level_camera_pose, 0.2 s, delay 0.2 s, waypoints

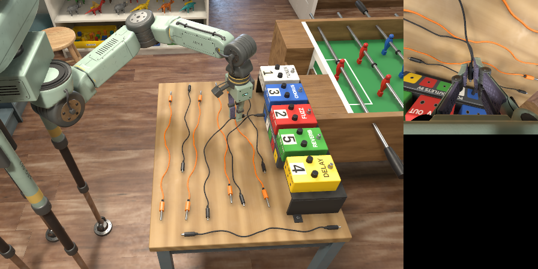R 113 748 786, 4 100 2, -39 0 92, 11. Base. Camera 843, 0 73 68, 100 0 0
R528687446504600502461500592011 B500500500

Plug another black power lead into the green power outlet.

R536687441505600500487500599000
